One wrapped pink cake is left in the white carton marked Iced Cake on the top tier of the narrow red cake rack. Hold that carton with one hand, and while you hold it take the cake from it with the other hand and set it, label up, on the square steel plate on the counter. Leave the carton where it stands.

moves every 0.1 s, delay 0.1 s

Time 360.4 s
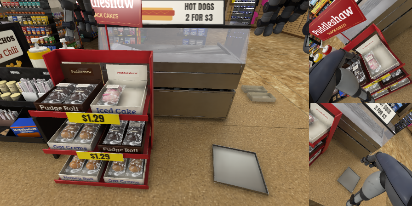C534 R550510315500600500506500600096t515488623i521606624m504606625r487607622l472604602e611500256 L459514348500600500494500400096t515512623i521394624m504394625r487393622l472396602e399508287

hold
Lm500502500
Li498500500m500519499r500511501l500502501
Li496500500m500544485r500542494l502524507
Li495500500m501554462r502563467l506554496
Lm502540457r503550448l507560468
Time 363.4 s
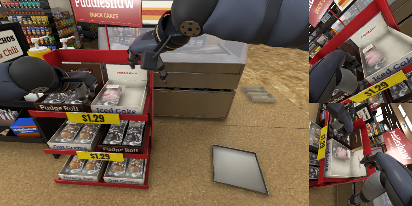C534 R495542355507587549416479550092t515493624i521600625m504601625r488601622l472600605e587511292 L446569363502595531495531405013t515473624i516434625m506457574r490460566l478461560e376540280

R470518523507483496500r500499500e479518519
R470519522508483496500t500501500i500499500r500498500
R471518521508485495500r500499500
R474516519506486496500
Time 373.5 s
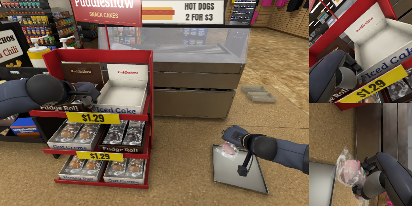C534 R590633369545577545434495575033t515522624i521569625m504570626r487565621l473566609e628565271 L445581368502595531493531405000t515461624i516446625m506456567r490459559l478460553e376544281

R526544506500506499500
R526545506501506500500e491524505
R526544507501507500500
R524541506500506500500
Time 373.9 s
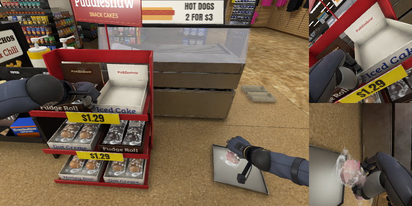C534 R601653372549577541441495580033t516522624i521569625m504570626r487565621l473566609e625575273 L445581368502595531493531405000t515461624i516446625m506456567r490459559l478460553e376544281

R521536505500505500500
R516526503501504500500
R510518502501503500500
R505509501
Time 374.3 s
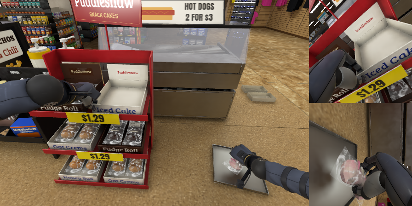C534 R610669374552577537447495585033t516522624i521569625m504570626r487565621l473566609e620585275 L445581368502595530493531405000t515461624i516446625m506456567r490459559l478460553e376544281

hold
hold
hold
hold
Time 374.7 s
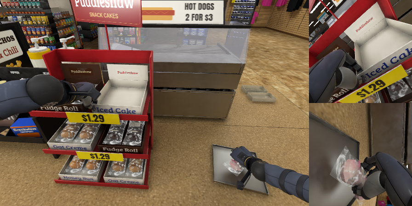C534 R612671375553576537448495585033t515522624i521569625m504570626r487565621l473566609e619587275 L445581368502595531493531405000t515461624i516446625m506456567r490459559l478460553e376544281

hold
R500506500
R500513500
R500517500
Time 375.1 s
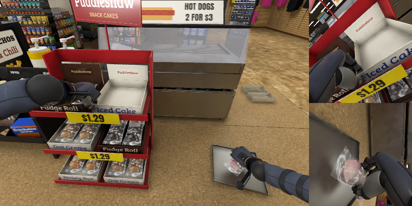C534 R612673375553577537448495585033t515522624i521569625m504570626r487565621l473566609e618589275 L445581368502595531493531405000t515461624i516446625m506456567r490459559l478460553e376544281

R500516500
R500515499
R499512500
R500507500
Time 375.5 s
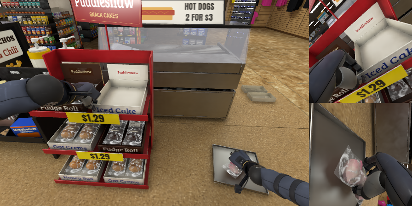C534 R612679375553577537448495585033t515522624i521569625m504570626r487565621l473566609e615594275 L445581368502595530493531405000t515461624i516446625m506456567r490459559l478460553e376544281

R499504499t500503500
hold
hold
hold
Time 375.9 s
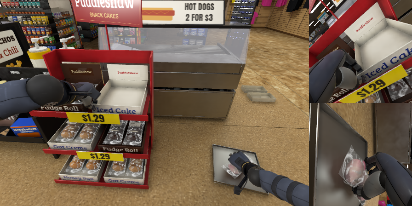C534 R612681375553576537448494585034t515521625i521569625m504570626r487565621l473566609e614595276 L445581368502595531493531405000t515461624i516446625m506456567r490459559l478460553e376544281

Rt500501500i500501501m500502500r500502501l499503500
Rt500490501i500512502m500513501r500515502l499512501
Rt500479500i500524500m500523500r500524502l497526499
Rt501477499i500524499m501520500r501526500l499525497
Ri500517498m500516499l501516496
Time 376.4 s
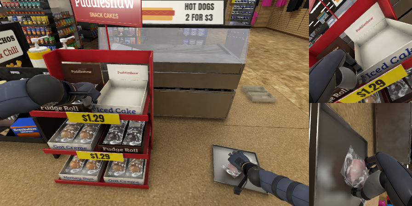C534 R612681375553576537448494585057t514511626i521582627m504583626r487579624l471580611e614595276 L445581368502595531493531405000t515461624i516446625m506456567r490459559l478460553e376544281

Ri500507499m500508499r500511498l502508496
hold
hold
R500494500i500499500 Lt500497499i500502499
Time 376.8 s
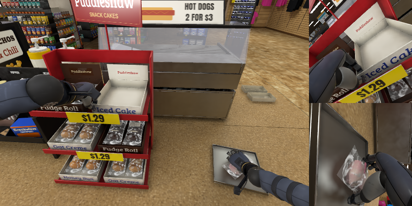C534 R612681375553576537448495585088t515495624i521599625m504598625r487598622l472595607e614595275 L445581368502595531493531405000t515461624i516446625m506456567r490459559l478460553e376544281

R499485500 Lt499500500i500501500
R498475499 Lt500502500i500499500
R496466497e516471499 Lt500503500i500497500
R493461494 L500493498t501504500i500496500
